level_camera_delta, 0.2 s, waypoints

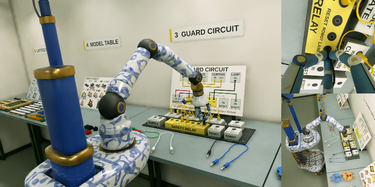R 303 493 1260, 14 98 10, 78 -17 61, 6, tips 0 -11 147, 9 5 146, -10 5 146. Base. Camera 1322, -3 24 97, 99 12 0

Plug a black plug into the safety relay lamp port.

R500509500500500501502t500500500i501501501m500501501 B500500500
